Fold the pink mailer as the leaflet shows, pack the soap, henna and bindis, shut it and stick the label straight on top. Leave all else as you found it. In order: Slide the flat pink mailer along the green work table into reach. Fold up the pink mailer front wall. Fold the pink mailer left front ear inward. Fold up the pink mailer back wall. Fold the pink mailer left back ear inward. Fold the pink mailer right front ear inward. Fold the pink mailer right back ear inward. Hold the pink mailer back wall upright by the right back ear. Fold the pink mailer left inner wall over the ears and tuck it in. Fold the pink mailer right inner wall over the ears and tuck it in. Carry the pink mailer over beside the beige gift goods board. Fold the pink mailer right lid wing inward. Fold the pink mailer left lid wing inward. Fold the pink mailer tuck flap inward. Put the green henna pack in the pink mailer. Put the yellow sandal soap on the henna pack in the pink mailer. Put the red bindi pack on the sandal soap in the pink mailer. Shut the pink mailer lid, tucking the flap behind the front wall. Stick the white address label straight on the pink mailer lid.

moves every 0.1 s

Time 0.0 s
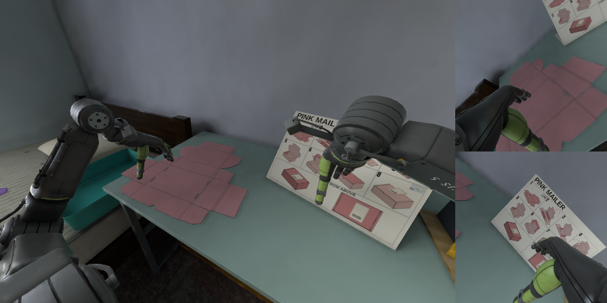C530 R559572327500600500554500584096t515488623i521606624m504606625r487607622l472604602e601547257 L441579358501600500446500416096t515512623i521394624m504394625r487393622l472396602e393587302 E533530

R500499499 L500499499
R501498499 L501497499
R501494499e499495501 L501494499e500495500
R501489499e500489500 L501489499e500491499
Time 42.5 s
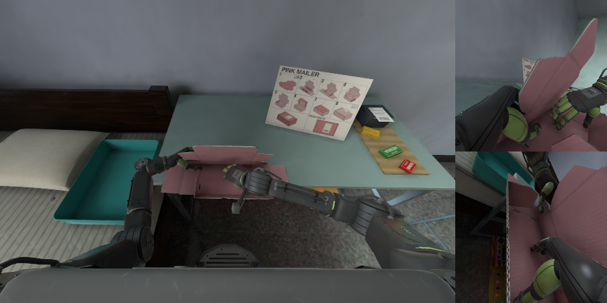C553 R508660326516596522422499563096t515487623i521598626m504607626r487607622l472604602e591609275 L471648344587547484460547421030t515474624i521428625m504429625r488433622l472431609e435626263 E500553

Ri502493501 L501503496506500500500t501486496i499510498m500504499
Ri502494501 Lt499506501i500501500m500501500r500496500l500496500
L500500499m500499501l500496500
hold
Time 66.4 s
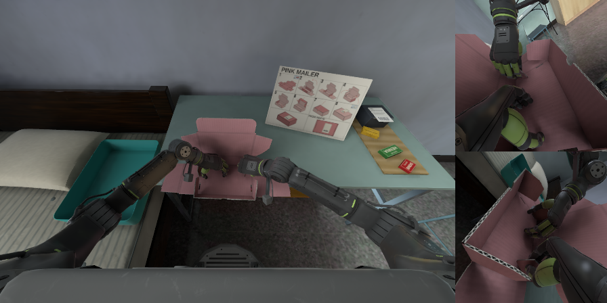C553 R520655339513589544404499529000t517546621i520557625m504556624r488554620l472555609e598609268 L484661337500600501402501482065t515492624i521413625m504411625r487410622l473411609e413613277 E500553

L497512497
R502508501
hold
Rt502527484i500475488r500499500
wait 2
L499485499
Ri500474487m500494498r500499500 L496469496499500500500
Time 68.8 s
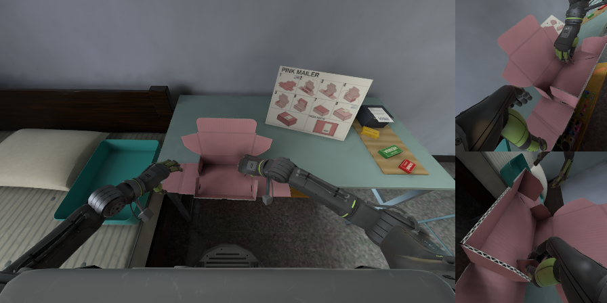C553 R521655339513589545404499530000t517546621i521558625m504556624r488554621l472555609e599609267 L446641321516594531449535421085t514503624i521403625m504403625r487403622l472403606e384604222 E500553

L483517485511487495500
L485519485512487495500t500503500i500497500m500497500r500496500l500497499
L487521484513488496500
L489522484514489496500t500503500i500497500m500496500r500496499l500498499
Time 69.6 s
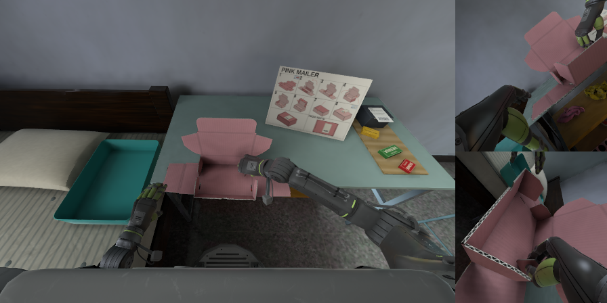C553 R521655339513588545405499530000t517546621i521557625m504556624r488554621l472555609e599609268 L432660308510570571486572432096t515510624i521397625m504396626r487395622l472397603e411610192 E500553

Rt501527485i498473485m500495498r500500501 L492535486513490496500
L493540487512492497500i500497499
L496545492507495498500l500498499
Rt501526485i499473486m501496499r501494497 L499545496503498499500
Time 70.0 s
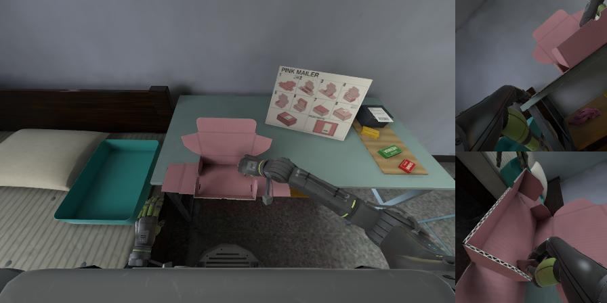C553 R520655339513588545404499530000t517545621i520557625m504556624r488554622l472555609e598609268 L429674302505557582496582443096t515512623i521397625m504394626r487393621l472398603e420618197 E500553

L500528500
Rr500496498 L500510501
hold
L500500500
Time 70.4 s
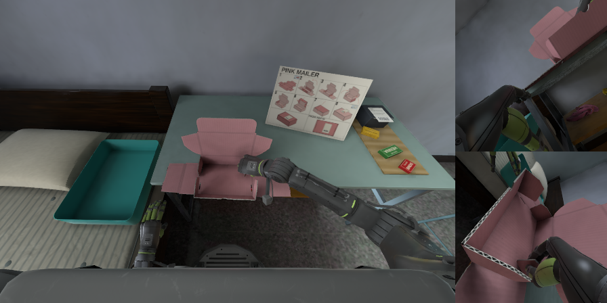C553 R520655339513589545404499530000t516545621i520557625m504556625r487553621l472555609e598609268 L429684302504556583497583444096t515512623i521395624m504394626r487393621l472395602e422621201 E500553

hold
hold
L500501502
Rm500495498r501498499
L500501502
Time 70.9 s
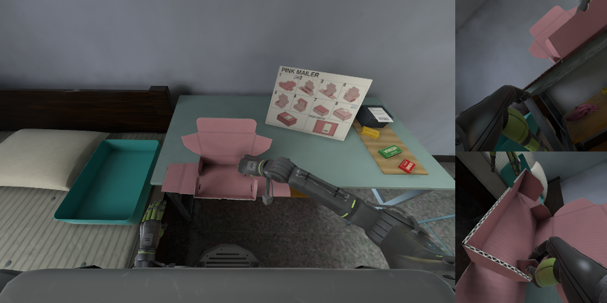C553 R520655339513589545404499529000t516545621i520557625m504556625r487553621l472555609e598609268 L429684302504556583497583444096t515512623i521395624m504394626r487393621l472395602e422621202 E500553

hold
hold
hold
R503506502495501499500 L501498510
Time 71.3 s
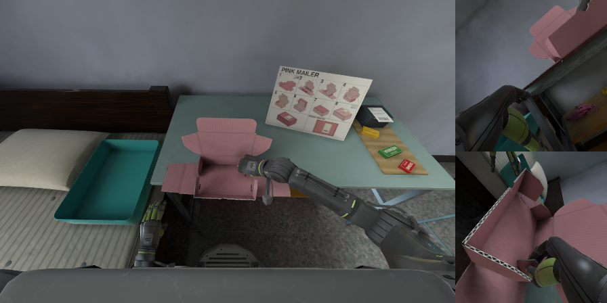C553 R520655339513589544404499530000t516545621i520557625m504556625r488553621l472555609e598609268 L429685302504556583497583444096t515512623i521395624m504394626r487393621l472395602e422621202 E500553

R503503503492501499500 L502496520
R502501504491500500500 L502495525
R502500505492500500500i499473485m500495497r500499500 L502494523
R502500503 L501491519
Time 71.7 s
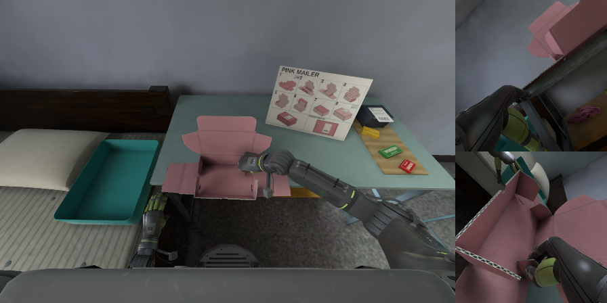C553 R521655339512593535405502530000t517545621i521557625m504556624r488553621l472555609e598606271 L430682312504556583497583444096t515512623i521395624m504394626r487393621l472395602e422623206 E500553

L501486514
L501479508
L501473503
L501470500
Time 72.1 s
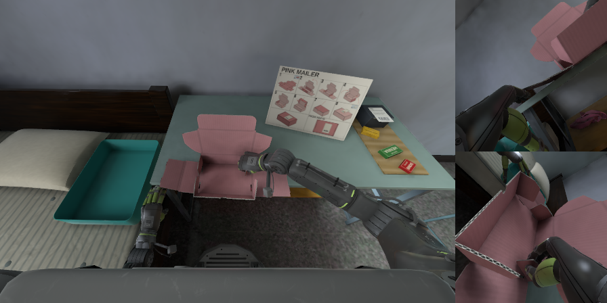C553 R521654339513593534405502530000t517545621i521557625m504556624r488554622l472555609e598606272 L430673315504556583497583444096t515512623i521395624m504394626r487393621l472395602e421622203 E500553

L501469500
L503469503499500500500m501499499
L507471505497500500500
L511472505496500501500
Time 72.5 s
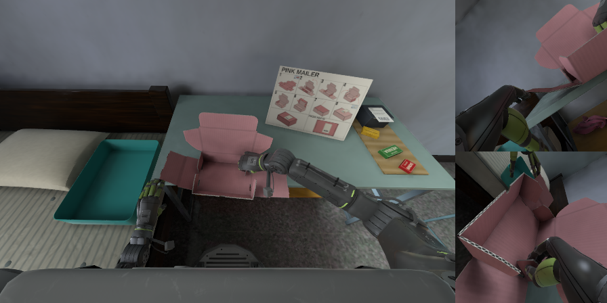C553 R521654339513593534405502530000t517545621i521557625m504556624r488553622l472555609e598606272 L432660316504559581497581441096t515512623i521396625m504393625r487393621l472395602e421619197 E500553

L514473503496500501500
L516474500496500500500i501498499
L519476499495501500500
L521478499495502500500i501497499
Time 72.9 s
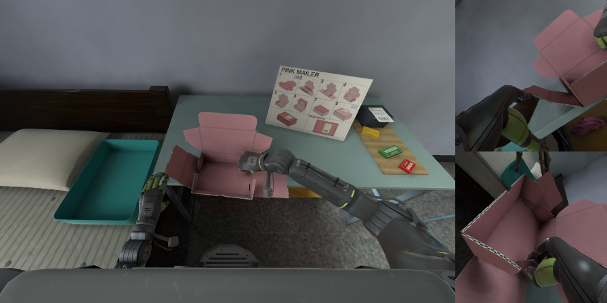C553 R521654339513593534405502530000t517545621i521557625m504556624r488554622l472555609e598606272 L439650316504565576496576435096t515512623i521398625m505393625r487393621l472395602e427618192 E500553

L523481499496503500500i501495498
L525486498496500496500i501494498
L526491498496496492500i501495498
Rt500527484r500499500 L527493498496495491500i501494498
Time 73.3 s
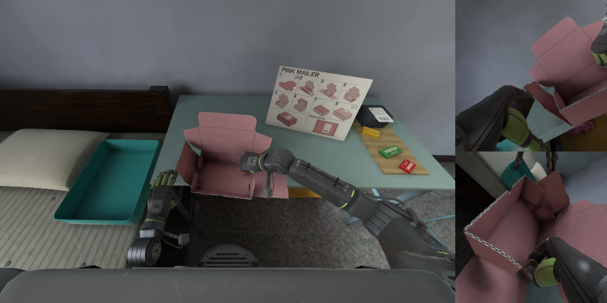C553 R521655339513593534405502530000t517545621i521557625m504556624r488553622l472555609e598606272 L449645315508569572502572431096t515512623i521395624m505393625r487393621l472395602e439618189 E500553

L527494499498495492500t500499501i501497499m499502501r500501500l500501501
L528496501501496494500
L526499502504498496500i501500500
L516500502503499498500
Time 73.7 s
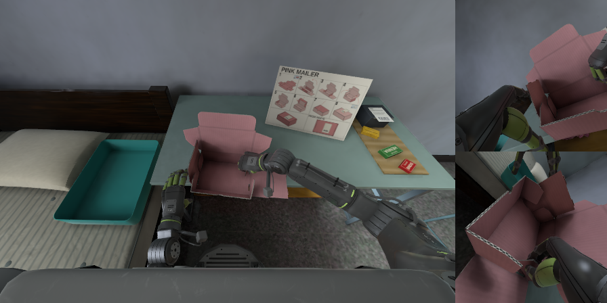C553 R521655339513593534405502530000t517545621i521557625m504556624r487554622l472555609e597606272 L461644315510567574513573432096t515511623i521392623m504395626r487394621l472397603e454617189 E500553

Li501501501
Li501502501
L499500500
Li500502501e493501500
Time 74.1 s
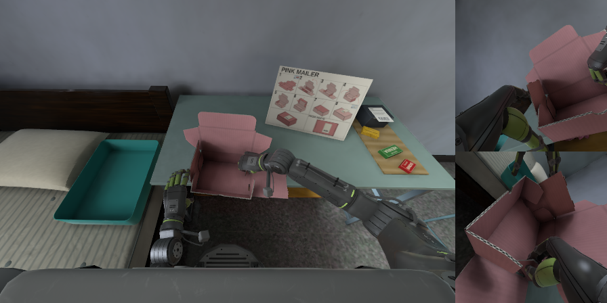C553 R521655339513593534405502530000t517545621i521557625m504556624r487554622l472555609e597606272 L462644315510567574513573433096t515511623i522394624m504395626r487394621l472397603e455617189 E500553

hold
Li500502501
hold
Le493501500
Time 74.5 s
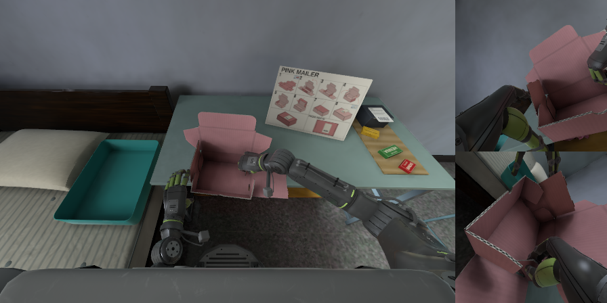C553 R521655339513593534405502530000t517545621i521557625m504556624r487554622l472555609e597606272 L462644315510567574513573433096t515511623i521395625m504395626r487394621l472397603e454617189 E500553

hold
Le490502500
hold
Le483503501
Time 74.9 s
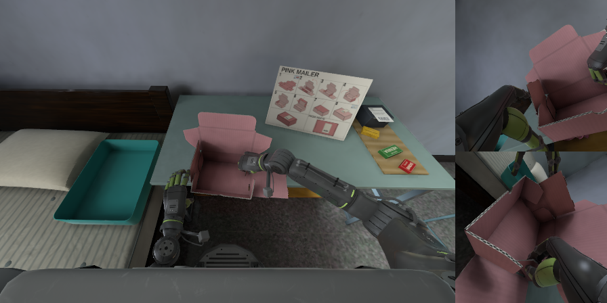C553 R521655339513593534405502530000t517545621i521557625m504556624r487554622l472555609e597606272 L462644315510567574513573433096t515511623i521396625m504395626r487394621l472397603e450618189 E500553

Le473504503
Le464504506
Li500499500e459504509
Le455503513
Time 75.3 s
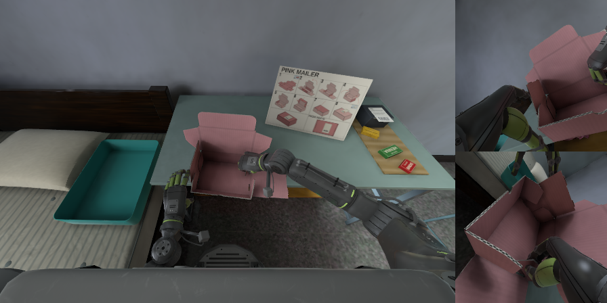C553 R521655339513593534405502530000t517545621i521557625m504556624r487554622l472555609e598606272 L462644315510567574513573433096t515511623i521396625m504395626r487394621l472397603e436619192 E500553

L502500500t500499501i501500500m500501500r500502500l500501500e461502515
L507501500502499498500i501501500e481503511
L511501501504498497500t500497501i500503501m500499500r500504500l500502501
Rr500500501 L509500502506499499500t500489503i500506502m500501500
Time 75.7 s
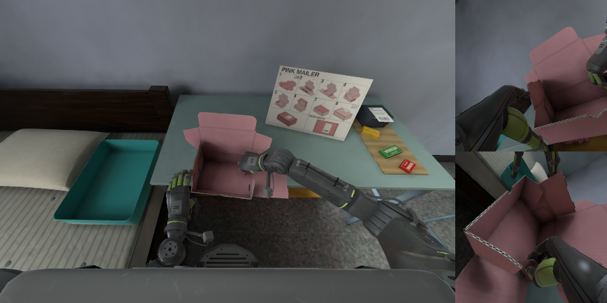C553 R521654339513593534405502530000t517545621i521557625m504556624r487554622l472555609e598606272 L465644315510563577516575436096t515509624i521397625m504395626r487398621l472398603e427620197 E500553

L504499503506501500500t500479504i500511503m500505500r500505500l500504502
L501499504504501500500t501467502i500517503m500509500l500503502
Rm501495498r500502500 L500498503502500499500t501471500i500516502
Rt499527484r499503501 L500498503502499499500t502470497i500517502m500507501
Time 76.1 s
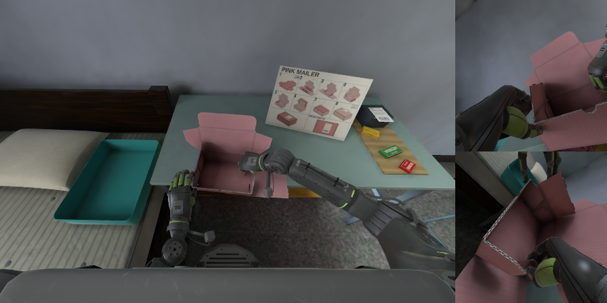C553 R521655339513593534405502530000t517545621i521557625m504556624r487555623l472555609e598606272 L465643317511559580517578440054t516477627i520412628m504404626r487402621l472401605e425621200 E500553

Rt500526485i498473486m500497499r500497498 L501498502502499499500t501487499i500509501m500503501
Rr501494497 L501499503503500499500t501488495i500518497m500523497r500506500l500505502
L501500503504500499500t501490493i501520495m500521497r500510500l500508503
L501499503505500499500t500502497i501509497m500510499r500508500
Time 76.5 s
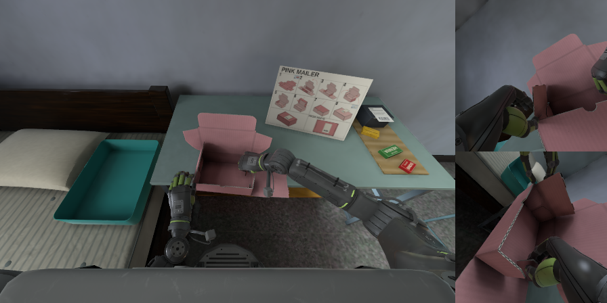C553 R521655339513593534405502530000t517545621i521557625m504556624r488553622l472555609e598606272 L465643318511555583518581444023t517462623i520427627m504423624r487407621l472406607e423622202 E500553

L501499502504500499500t499523502i501491499m500492501r500503500l500503501
Ri499473485m501496498r500496498 L501500501502500499500t498534503i501481500m500486501l501502501
Lt499534502i501482499
Lt499537501i501487499l500499500
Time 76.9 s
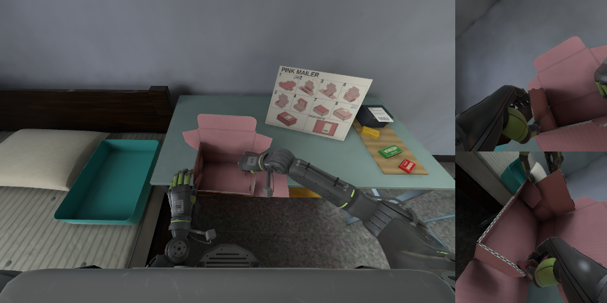C553 R521654340513593534405502530000t516545621i520557625m504556624r487553622l472555609e597606272 L466641319511551585520583448047t518473623i521411625m504412625r487411621l473410609e422623204 E500553

L500506501t498539499
Lt496542497
Rt500527485r501498499 Lt494543496
Lt492543494i500501500
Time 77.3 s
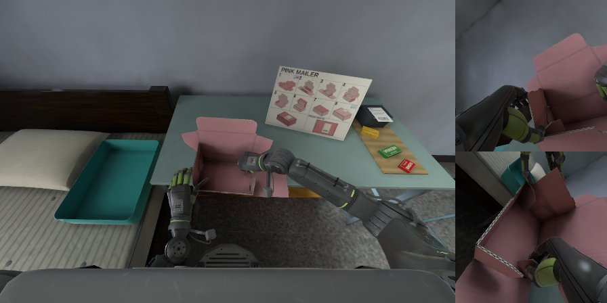C553 R520654340512593535405502530000t517545621i520557625m505556624r487552621l472555609e597606273 L466639319512550586520583448059t522483624i521406625m504411625r487411621l472408608e422623204 E500553

R501504502498500499500 Lt491542493i500502500
Rm500496499r500499500 Lt489534495i500501500
Lt492507500i500505501m500502500
Lt493491499i500511501m500505500
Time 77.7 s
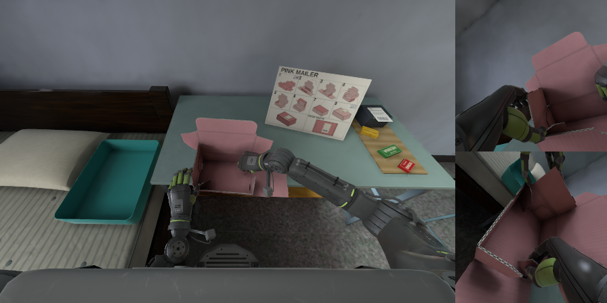C553 R521654340513593534405502530000t516545621i520557625m504556624r487553622l472555609e597606273 L466640319512551585521582447056t523481625i521409625m504412625r487411621l472408608e422623204 E500553

Lt494481497i500517501m500508500
Lt494491498i500514499m500505499
R500501501 Lt494505501i500505500m501500500
Lt496514502i500499499m500497500
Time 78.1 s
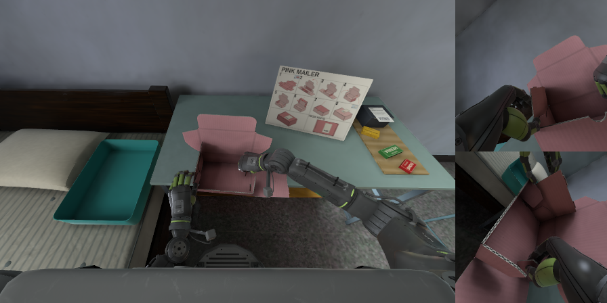C553 R521655339513593533405503530000t516545621i520557625m504556625r487553622l472555609e597606272 L466642319512552585520582447033t519467622i520421626m504417625r487410621l472408608e422623203 E500553

Lt496516503i500497500m500496501
Lt496518502i500495500m500497500
Rt500528484r500499500 Lt497518502i501495500m500497500
Lt497518502i501495500
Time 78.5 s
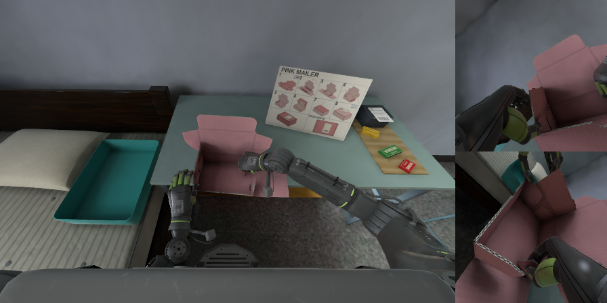C553 R521655340513593534405503530000t516545621i520557625m504556625r487553622l472555609e597606273 L466641319512551585520583447044t518474623i520416625m504413625r487410621l472408608e422623204 E500553

Lt498517501
Rm500495498r500501500 Lt499513500i500498500m500499500
Lt501509500i500499500m500499500
Rt501527484i500474486m500497498r501496498 Lt501507500
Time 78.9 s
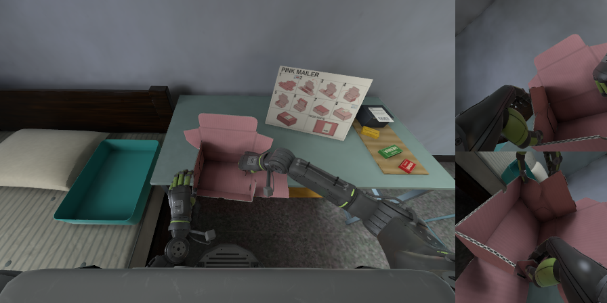C553 R521655340513593534405503530000t516545621i520557625m504555625r487554622l472555609e597606272 L465642318512552584519582446063t515490624i521412625m504412625r487410621l472408608e422622203 E500553

Lt501506500m500499500
hold
Li501500500
hold
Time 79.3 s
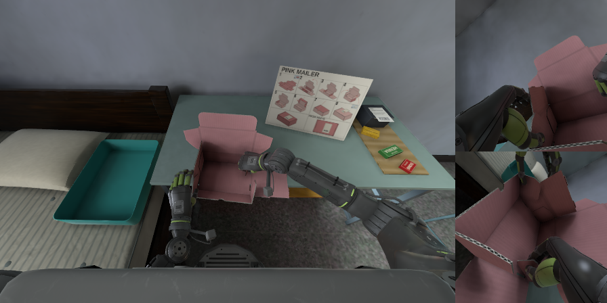C553 R521655339513593533405503530000t516545621i520557625m504556624r488553622l472555609e597606272 L466642319511552585520583447067t515493624i521411625m504411625r487410621l472408608e422623204 E500553

L500499500499500500500
R499500500498500501500 L498496500492499499500
R499499501496500501500 L496493499486499497500t500499500r500503500l500503501e522496482
R500498501496500500500 L496490498484499496500t500490500i500506500m500503500e515497487
